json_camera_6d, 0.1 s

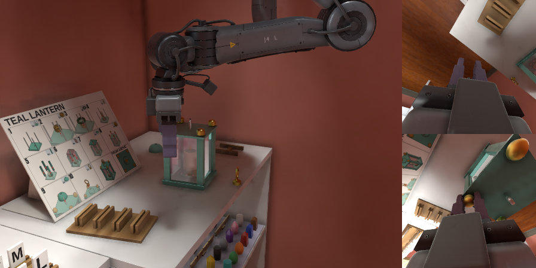R -105 -19 1194, 0 95 30, 88 -14 46, 24. L -67 32 833, 0 95 30, -6 -30 95, 24. Base. Camera 522, 0 -96 -30
{"right": {"position": [-0.105, -0.019, 1.194], "rotation": [-0.484, -0.262, 0.835, 0.875, -0.142, 0.463], "gripper": 0.024}, "left": {"position": [-0.067, 0.032, 0.833], "rotation": [-0.998, 0.018, -0.061, -0.064, -0.297, 0.953], "gripper": 0.024}, "base": [0.000, 0.000, 0.000]}

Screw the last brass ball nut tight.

{"right": {"position": [-0.104, -0.018, 1.194], "rotation": [-0.008, -0.290, 0.957, 1.000, 0.001, 0.009], "gripper": 0.014}, "left": {"position": [-0.066, 0.033, 0.833], "rotation": [-0.998, 0.018, -0.061, -0.064, -0.297, 0.953], "gripper": 0.024}, "base": [0.000, 0.000, 0.000]}
